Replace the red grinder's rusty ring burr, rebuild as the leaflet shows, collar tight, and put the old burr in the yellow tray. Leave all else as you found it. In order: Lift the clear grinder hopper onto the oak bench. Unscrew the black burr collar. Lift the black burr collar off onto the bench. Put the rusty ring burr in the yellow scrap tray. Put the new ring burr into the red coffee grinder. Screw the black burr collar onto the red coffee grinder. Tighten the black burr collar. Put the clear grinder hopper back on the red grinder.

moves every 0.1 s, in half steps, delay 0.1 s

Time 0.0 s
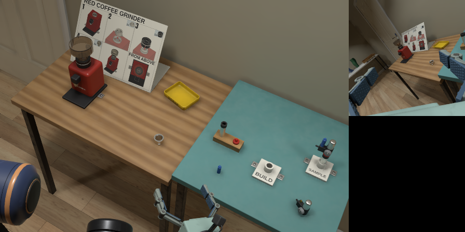C549 R522771417465507594590529531138e484705342

hold
R500496500
R500488500e500488500
R500478500e502476498
R500468500e503466496
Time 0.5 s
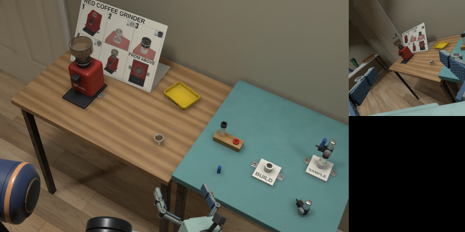C549 R522769417465507594590529531138e484704343

R500458500e498460502
R500448500e492456511
R500450500e492456511
R500456500e497458504
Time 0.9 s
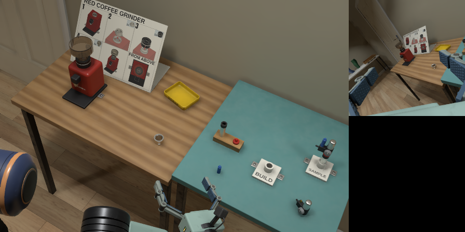C549 R522759417466507594590529531138e483696344

R500462500e503462494
R500462500e503460496
R500460500e500460500
R500462500e500462500
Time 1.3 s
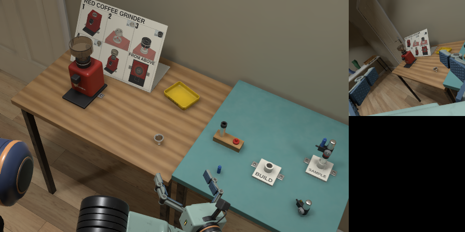C549 R522751417466507594590529531138e483687344

R500464500e502462498
R500460500e500460498
R500462500e501462496
R500460500e500460498
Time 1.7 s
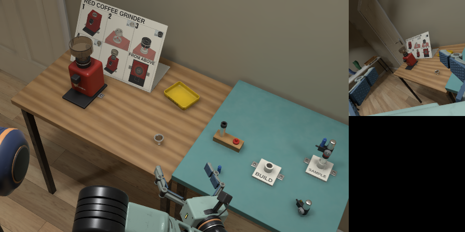C549 R522742417465507594590529531138e483678344

R500462500e502460498
R500460500e500458500
R500460500e500460498
R500460500e500460500
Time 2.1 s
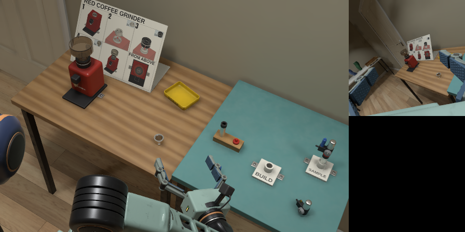C549 R522733417465507594590529531138e483669344

R500462500e500460498
R500464500e503462494
R500472500e510464488
R500484500e508476489
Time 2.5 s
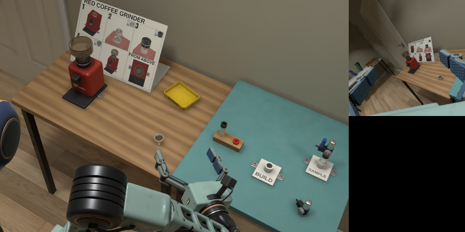C549 R522725417465507594590529531138e483661344

R500494500
hold
hold
hold
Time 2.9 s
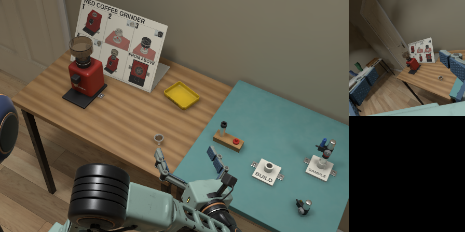C549 R522724417465507594590529531138e484658342

hold
B500501500
B501504500
B503508500
B504511500
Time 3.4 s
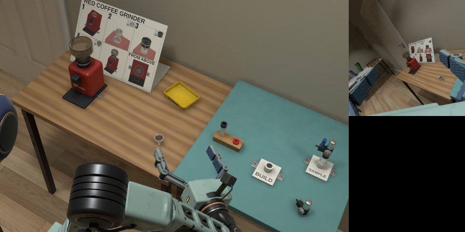C549 R522724417465507594590529531138e483658343

B504515500
B505518500
B506521500
B508524500
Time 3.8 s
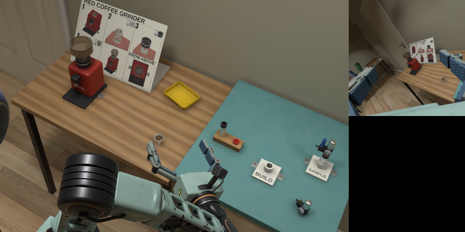C549 R516724422465507594590529531138e479658347

B509527500
B509530500
B509532500
B510534500
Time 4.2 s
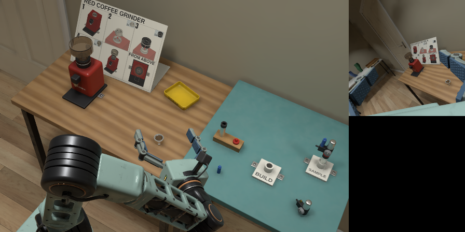C549 R507724432465507594590529531138e470658356

B511535500
B511536500
B512538500
B512538500
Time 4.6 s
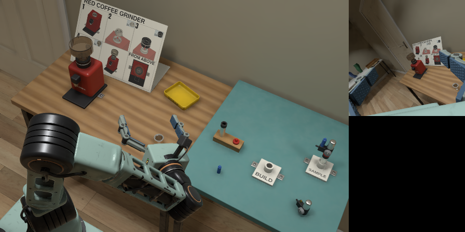C549 R496724443465507594590529531138e459658368

B512539500
B511539500
B511539500
B512538500
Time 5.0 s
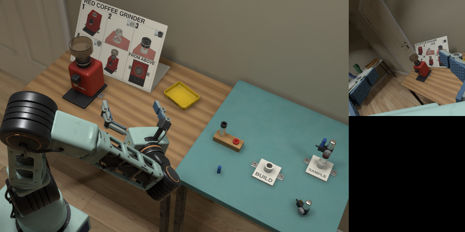C549 R483724456465507594590529531138e447658380

B511536501
B511535501
B510533500
B510532499
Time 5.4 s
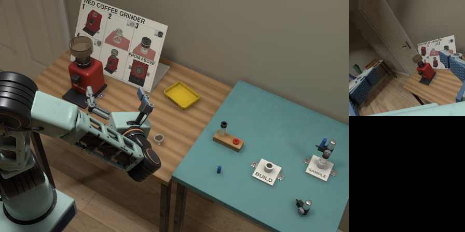C549 R472724468465507594590529531138e435658392

B509530500
B508527500
B507523500
B506520500
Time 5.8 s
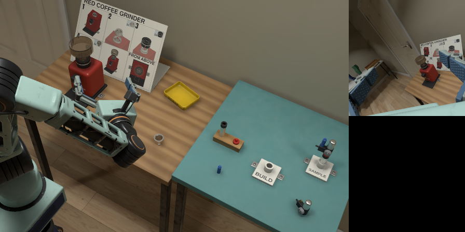C549 R462724477465507594590529531138e425658402

B505518500
B505515500
B504511500
B502507500
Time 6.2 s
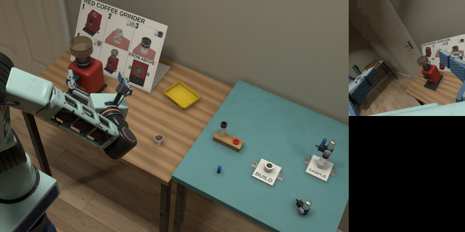C549 R457724483465507594590529531138e420658408

hold
hold
hold
hold
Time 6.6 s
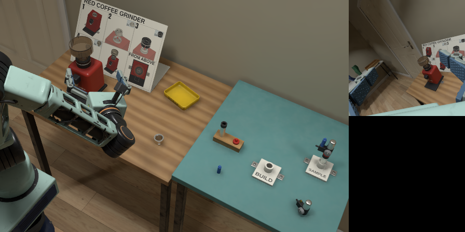C549 R456724484465507594590529531138e418658409

hold
hold
R502502502
R500510510496500501500
R501518518492498500500
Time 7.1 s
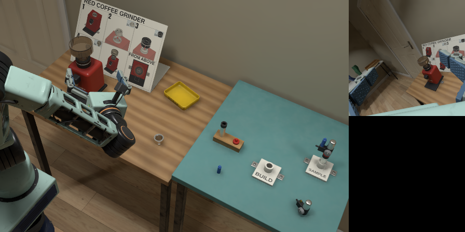C549 R456724484465507594590529531138e418658409

R501526527488498500500
R502534535485498501500
R500542543482498501500
R500550551478498500500
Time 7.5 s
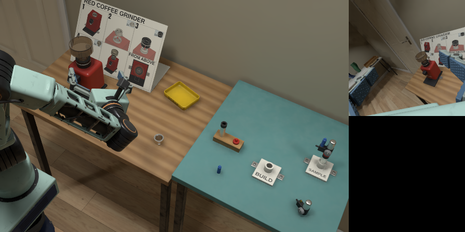C549 R457729489464514592590532530138e421658409

R499556557476500499500
R498560563474500497500
R497562569472502495500
R494566574471502492500
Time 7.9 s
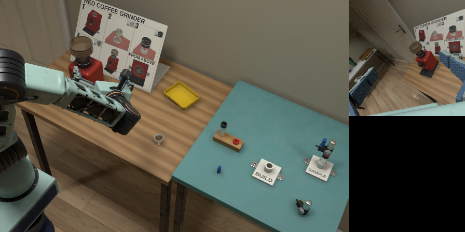C549 R456741502462530588589537526138e427660411

R492568576471504492500
R490566575471506490500
R485562579472508487500
R482558582475508483500
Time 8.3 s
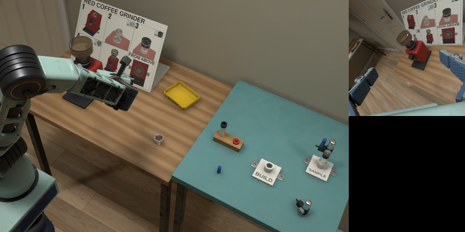C549 R454756518465549580591537517138e434661417

R478552583479510484500e518506542
R476544581483510483500e516508542
R471538578485512481500e511506549
R465532579487512481500e508506552
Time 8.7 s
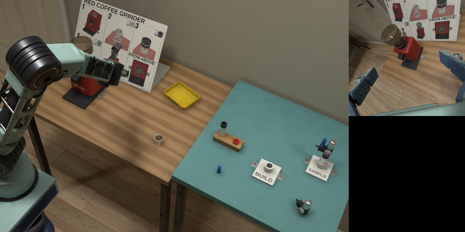C549 R450767536476565572596528507138e439663427

R463522576491512482500
R460514572497512481500
R455510567499512482500
R456504559501512484500e499510547
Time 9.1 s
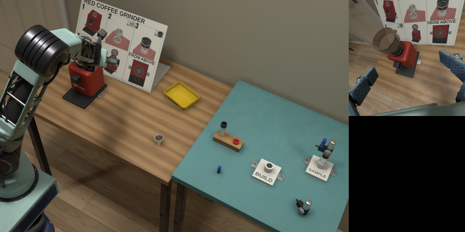C549 R441773553490571569599516498138e440665439

R455498555505510487500e498510544
R454494548506508489500e498510542
R458492541506508491500e495510536
R461492533506508491500e496510532
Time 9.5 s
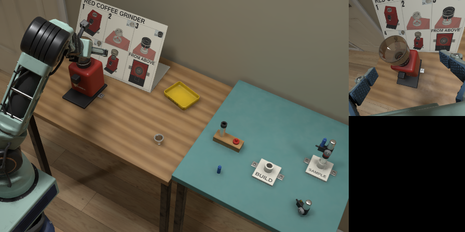C549 R431773565503570571599506490138e439667449

R464492528505506493500e495508528
R470492521505504495500e494504521
R479494514505502497500
R486496510
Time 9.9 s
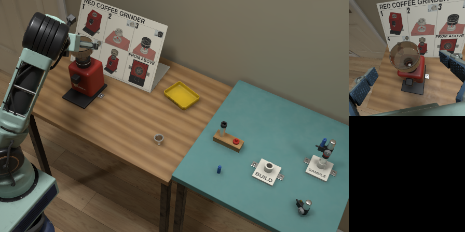C549 R423772571510567573599501485138e437669455

hold
hold
hold
hold
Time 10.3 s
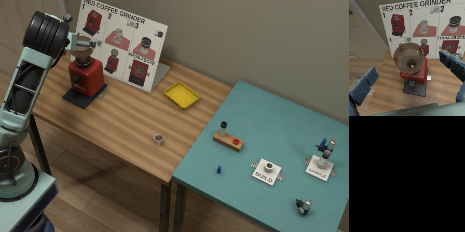C549 R422771572511566574599500485138e437669457

R505520515500502498468
R510540532
R512556543
R510560543
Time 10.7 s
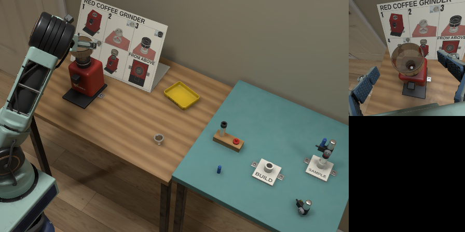C549 R423775576512566574599499484126e441673461

R504546531
R501530518
R501512506
R500504500
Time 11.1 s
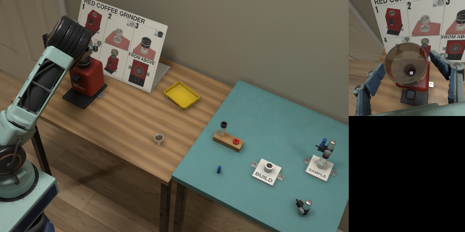C549 R424785583512566574599499484106e447683471

hold
hold
R500500500500500500460
R500500500500500500460
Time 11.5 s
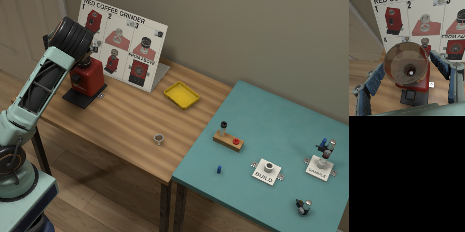C549 R424786583512566574599500484106e447684471

R500500500500500500460
R500500500500500500460
R500500500500500500460
R500500500500500500490
